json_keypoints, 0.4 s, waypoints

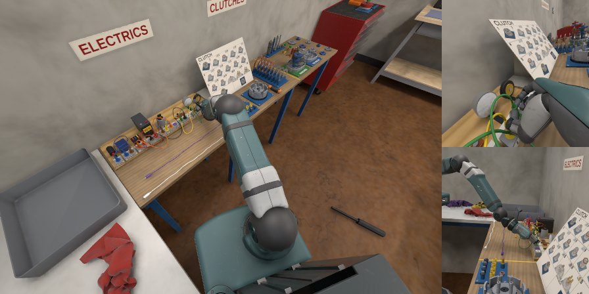R 851 47 906, 58 57 -58, 67 -74 -5, 0, tips 18 36 105, 19 57 108, 7 45 62. Base. Camera 10 151 1629, 56 -18 -81, -30 -95 0
{"arm": {"points": [781.4, -21.8, 976.3, 844.0, 54.0, 906.8, 857.6, 39.1, 905.7], "thumb": [18.0, 35.9, 105.5], "index": [19.4, 57.3, 108.1], "middle": [6.6, 44.8, 62.4]}, "base": [0.0, 0.0, 0.000]}

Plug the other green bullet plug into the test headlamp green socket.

{"arm": {"points": [786.1, -20.6, 982.6, 842.5, 52.7, 905.5, 856.3, 38.3, 904.6], "thumb": [19.6, 48.2, 99.0], "index": [21.5, 43.0, 97.7], "middle": [6.6, 44.8, 62.5]}, "base": [-0.1, 0.0, 0.001]}
